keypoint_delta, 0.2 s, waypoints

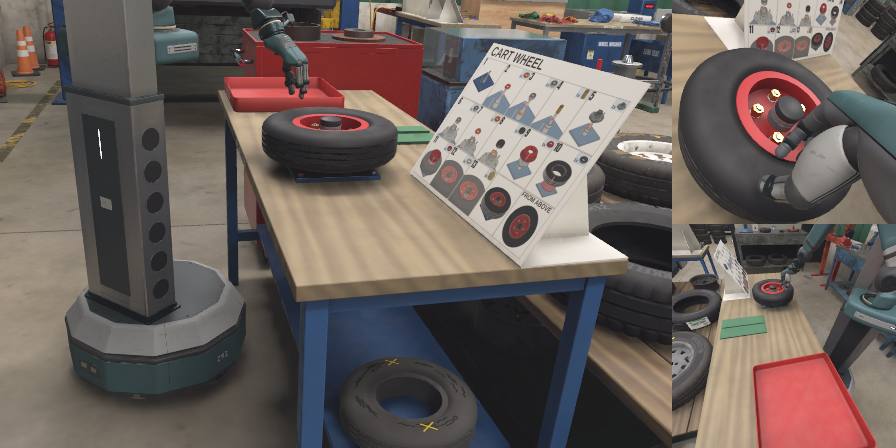R -83 298 1539, 9 99 14, 63 6 -78, 12, tips 15 27 124, 15 66 125, 6 44 74. Base. Camera 1261, 2 39 92, 100 -5 0

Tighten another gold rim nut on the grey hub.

R519500445501501504504501494t500500500i500500500m500500500 B500500500
